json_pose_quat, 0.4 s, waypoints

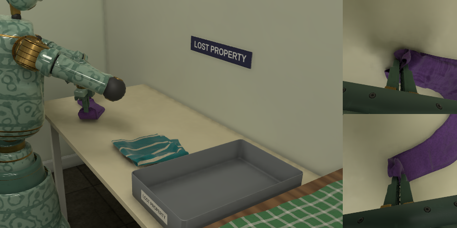R 340 -65 60, 11 13 -99, 73 67 17, 4. L 431 197 17, -1 -18 -98, 14 -97 18, 5. Base. Camera -259 -1662 704, 52 77 -37, 83 -55 1
{"right": {"position": [0.340, -0.065, 0.060], "rotation": [0.022, 0.400, 0.913, 0.083], "gripper": 0.004}, "left": {"position": [0.431, 0.197, 0.017], "rotation": [0.092, 0.993, 0.068, -0.010], "gripper": 0.005}, "base": [0.000, 0.000, 0.000]}

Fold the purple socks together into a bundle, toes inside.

{"right": {"position": [0.390, 0.010, 0.080], "rotation": [-0.009, 0.246, 0.968, -0.055], "gripper": 0.001}, "left": {"position": [0.432, 0.201, 0.021], "rotation": [0.234, 0.969, 0.078, -0.030], "gripper": 0.000}}
